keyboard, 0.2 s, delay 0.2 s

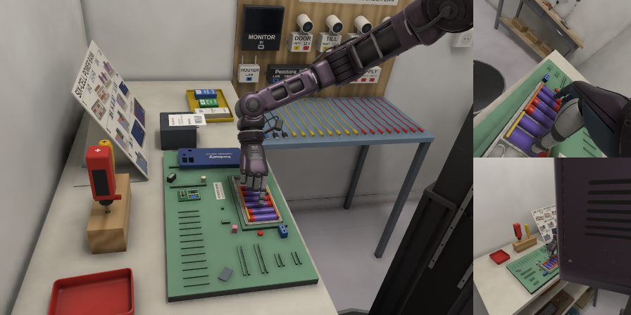R 86 540 682, 1 100 0, 16 0 -99, 58, tips 13 -9 104, 13 87 105, 5 36 62, -8 34 56, -18 33 49. Base. Camera 603, 4 55 83, 100 -7 0

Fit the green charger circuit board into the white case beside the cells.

> a14 r1 w2 e15 x30 thumb 0 6 -4 index 0 -9 -6
